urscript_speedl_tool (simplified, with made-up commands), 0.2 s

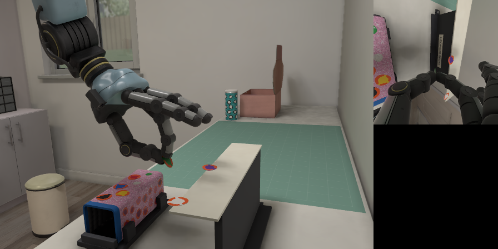R -54 168 552, 61 75 -25, 69 -66 -29, 0, tips 0 -10 174, 30 97 175, 0 7 177, -30 105 172. Camera 341, -1 22 98, 100 4 0

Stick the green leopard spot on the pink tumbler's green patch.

speedl(in_tool([0.171, -0.152, -0.050, 0.36, 0.02, 0.03]), a=5)
rq_move(255)
set_thumb([0.000, 0.000, 0.000])
set_index([0.000, -0.010, 0.003])
set_middle([0.000, 0.000, 0.000])
set_ring([0.000, 0.000, 0.000])
